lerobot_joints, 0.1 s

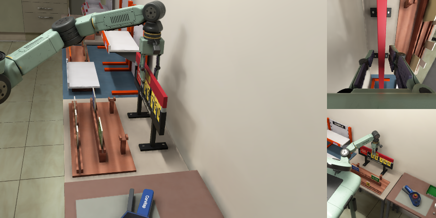R joints -35 111 76 72 73 108 56, 792 -36 1051, 0 0 -100, -99 14 0, 39. Torso joints 619. Base. Camera 317 -1165 1530, 39 80 -45, 91 -39 9
{"j1.pos": -35.5, "j2.pos": 110.9, "j3.pos": 76.5, "j4.pos": 72.2, "j5.pos": 73.2, "j6.pos": 108.2, "j7.pos": 55.9, "grip.pos": 32, "t1.pos": 618.9, "forward.pos": 0.0, "left.pos": 0.0, "turn_left.pos": 0.0}

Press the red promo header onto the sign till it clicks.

{"j1.pos": -34.3, "j2.pos": 113.4, "j3.pos": 75.5, "j4.pos": 68.6, "j5.pos": 72.1, "j6.pos": 110.8, "j7.pos": 57.3, "grip.pos": 64, "t1.pos": 619.0, "forward.pos": -0.1, "left.pos": -0.1, "turn_left.pos": 0.0}
